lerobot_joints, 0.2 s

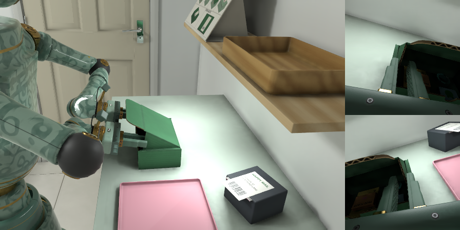R joints 83 26 -116 126 31 -135 163, 500 -94 894, 98 -2 -18, -3 -100 -5, 16. L joints 72 29 -106 127 20 -129 148, 497 89 895, 98 1 -18, 2 -100 4, 16. Torso joints 253. Base. Camera 467 -878 1366, 14 89 -43, 99 -14 3
{"right_j1.pos": 82.7, "right_j2.pos": 26.1, "right_j3.pos": -116.3, "right_j4.pos": 126.4, "right_j5.pos": 31.3, "right_j6.pos": -135.1, "right_j7.pos": 163.2, "right_grip.pos": 15, "left_j1.pos": 72.0, "left_j2.pos": 29.0, "left_j3.pos": -105.5, "left_j4.pos": 126.6, "left_j5.pos": 19.6, "left_j6.pos": -128.7, "left_j7.pos": 147.9, "left_grip.pos": 15, "t1.pos": 253.3, "forward.pos": 0.0, "left.pos": 0.0, "turn_left.pos": 0.0}

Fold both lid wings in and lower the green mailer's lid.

{"right_j1.pos": 78.8, "right_j2.pos": 29.5, "right_j3.pos": -113.1, "right_j4.pos": 130.3, "right_j5.pos": 28.4, "right_j6.pos": -135.8, "right_j7.pos": 158.9, "right_grip.pos": 11, "left_j1.pos": 71.1, "left_j2.pos": 31.1, "left_j3.pos": -105.9, "left_j4.pos": 130.4, "left_j5.pos": 19.5, "left_j6.pos": -130.8, "left_j7.pos": 147.8, "left_grip.pos": 14, "t1.pos": 252.5, "forward.pos": 0.0, "left.pos": 0.0, "turn_left.pos": 0.0}
